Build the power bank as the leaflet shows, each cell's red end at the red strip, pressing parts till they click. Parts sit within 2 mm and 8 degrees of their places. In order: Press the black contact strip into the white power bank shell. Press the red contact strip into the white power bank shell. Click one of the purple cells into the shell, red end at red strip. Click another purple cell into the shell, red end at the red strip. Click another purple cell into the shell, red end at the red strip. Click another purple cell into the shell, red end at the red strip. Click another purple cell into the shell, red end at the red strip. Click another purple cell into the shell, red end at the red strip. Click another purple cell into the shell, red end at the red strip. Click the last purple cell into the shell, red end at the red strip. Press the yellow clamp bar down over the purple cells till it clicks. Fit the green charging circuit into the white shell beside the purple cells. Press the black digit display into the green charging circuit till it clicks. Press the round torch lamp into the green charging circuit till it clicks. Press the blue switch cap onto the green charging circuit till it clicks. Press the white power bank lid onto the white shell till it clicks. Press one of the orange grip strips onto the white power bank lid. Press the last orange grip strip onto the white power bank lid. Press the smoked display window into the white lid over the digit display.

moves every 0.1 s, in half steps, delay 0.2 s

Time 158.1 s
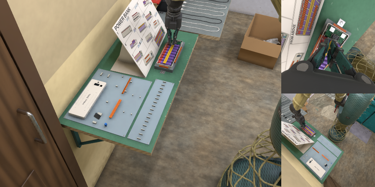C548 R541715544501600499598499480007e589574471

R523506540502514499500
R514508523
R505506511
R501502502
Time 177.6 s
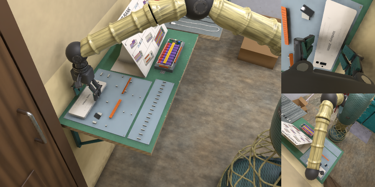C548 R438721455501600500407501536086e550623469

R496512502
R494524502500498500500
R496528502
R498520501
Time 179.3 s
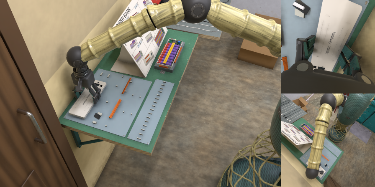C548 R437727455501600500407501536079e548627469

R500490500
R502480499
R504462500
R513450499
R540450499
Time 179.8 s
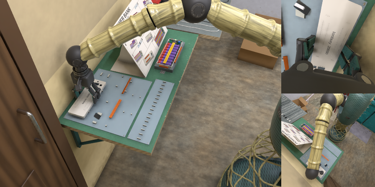C548 R437725455501600500407501536079e549626469

R570458497
R592474499
R602488497
R604498496
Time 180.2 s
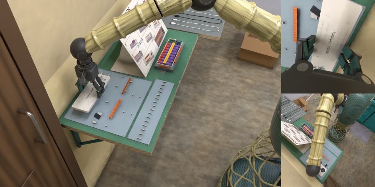C548 R445716455500600500407500536079e555612471

R605500498
R607498497
R607498497
R607500497
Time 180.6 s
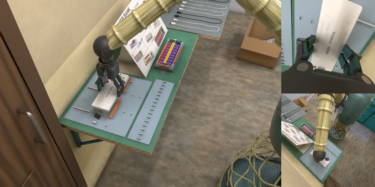C548 R468714454500600500407500536079e569594475

R606500500
R602500512
R598500529
R582500553
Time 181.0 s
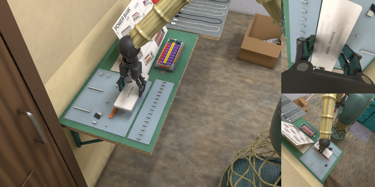C548 R491714453500600500406500535079e582580476

R564500577
R544500592
R533500601
R526498602
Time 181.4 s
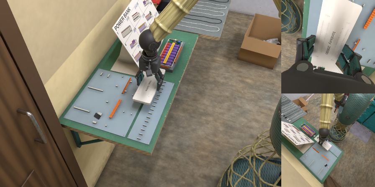C548 R509714464500600500406500535079e593573484

R526498602
R526498602
R526500602
R526498602
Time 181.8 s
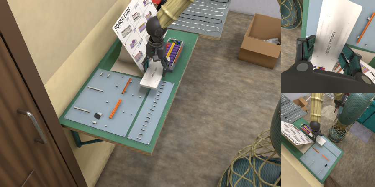C548 R516714486501600499406501535079e601572499

R528498601
R526498595
R525500587
R520502576
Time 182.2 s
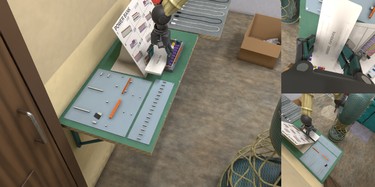C548 R522714508501600499406501535079e609573513

R516502560
R510504541
R505506524
R504506509
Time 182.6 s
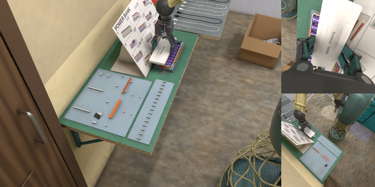C548 R527715525501600499406501535079e615575522

hold
hold
R499498498
hold
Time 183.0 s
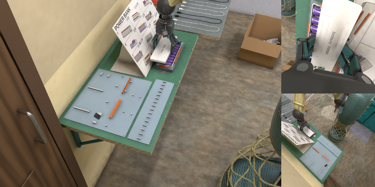C548 R528716528501600499406501535079e616576524

hold
R511498500
R525500503
R536504503498502501500
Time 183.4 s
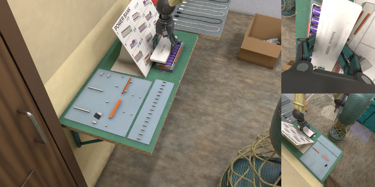C548 R528716528501600500406501535079e616576524

R538508504
R525514503499500498500
R513520499
R504518498
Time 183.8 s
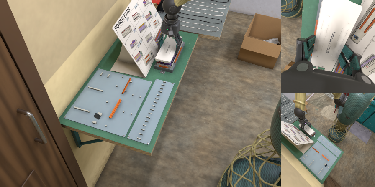C548 R536717529500600499407501536079e620574525

R502512499
R500512500
R500516500
R499518498
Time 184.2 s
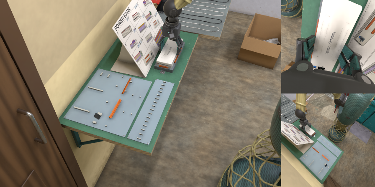C548 R537721529501600499407502536079e619576526

R500522500
hold
hold
R500514500
R500506500500500500510
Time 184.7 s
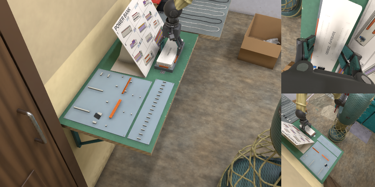C548 R537722529501600499407501536079e618576526

R500504500500500500508
hold
R499498498
hold
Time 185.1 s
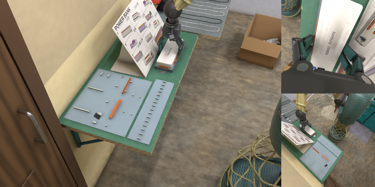C548 R536722529501600499407501536088e618576525

hold
R500498500
R500498500
R500496500
R499488498
